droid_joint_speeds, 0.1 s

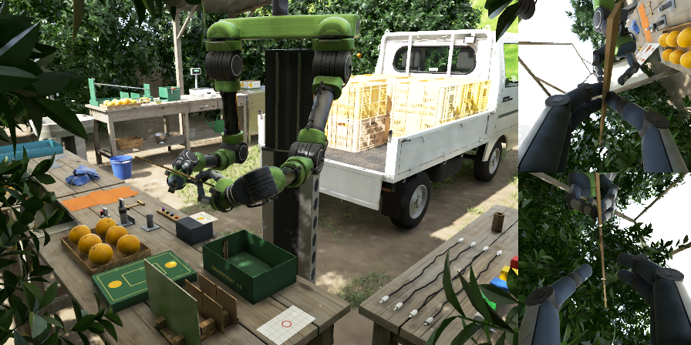R joints 4 -14 117 44 -34 -70, 572 -124 1222, 72 56 40, -56 15 81, 32, tips 0 -25 146, 12 24 147, -12 24 147. L joints -2 37 63 61 -98 -118, 611 -17 1224, -45 -89 8, 41 -28 -87, 0, tips 0 8 143, 12 -6 146, -12 -7 146. Torso joints 783. Base. Camera 1523 578 1590, -87 -39 -30, -41 91 -1

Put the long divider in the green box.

[0.00, 0.01, 0.00, -0.01, 0.00, 0.01, 0.75, 0.000, 0.000, 0.000, 0.000, 0.000, 0.000, 0.000, 0.000, 0.000, 0.00, 0.00, 0.01, 0.00, 0.00, 0.00, 1.00, 0.000, 0.000, 0.000, 0.000, 0.000, 0.000, 0.000, 0.000, 0.000, 0.000, 0.000, 0.000, 0.00]
